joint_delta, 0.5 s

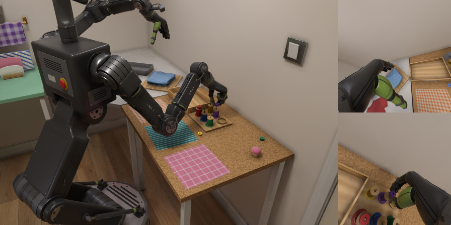R joints 26 18 6 104 -4 -98 25, 518 -387 93, 0 -3 -100, 81 -59 2, 13, tips 15 32 125, 24 59 125, 7 61 126, -11 43 58, -22 41 53. L joints 111 6 -79 88 74 -98 79, 480 -63 366, 0 0 -100, -100 0 0, 96, tips 15 12 123, 21 -106 124, 4 -106 125, -13 -107 122, -28 -104 102. Torso joints 397. Base. Camera -513 -910 731, 66 53 -52, 62 -78 -1

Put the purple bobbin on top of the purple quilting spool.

R490498500496498514503487t500509498i499497499m500494498r500500500l500500500 B500500500
